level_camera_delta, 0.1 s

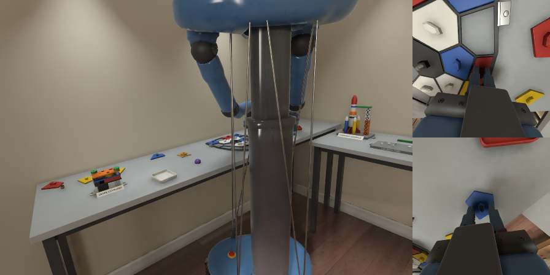R 595 411 1550, 0 100 1, 99 0 -11, 34. L 286 417 1463, 0 100 2, 95 -1 32, 12. Base. Camera 445, -2 26 96, 100 8 0

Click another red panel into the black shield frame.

R501509502499500500500 L499502498499500500488 B500500500
